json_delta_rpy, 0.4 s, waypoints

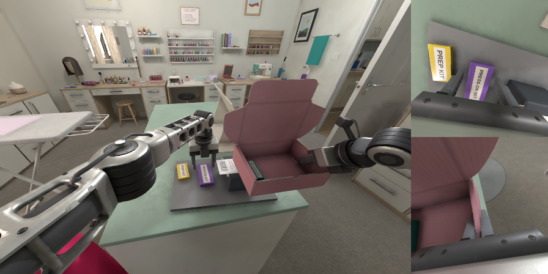R 428 -395 150, 68 1 -74, 2 -100 -1, 9. L 556 -65 50, -1 0 -100, 2 -100 0, 69. Base. Head -8 32. Camera 129 -12 459, 84 -12 -53, -14 -99 0

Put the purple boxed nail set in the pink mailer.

{"right": {"position": {"x": -0.2, "y": 0.4, "z": 0.6}, "rotation": {"roll": 0.3, "pitch": -0.1, "yaw": 0.0}, "grip": 0.00}, "left": {"position": {"x": 0.0, "y": 0.0, "z": -20.2}, "rotation": {"roll": 0.0, "pitch": -0.2, "yaw": 0.0}}, "base": {"forward": -0.1, "left": 0.0, "turn_left": 0.0}}
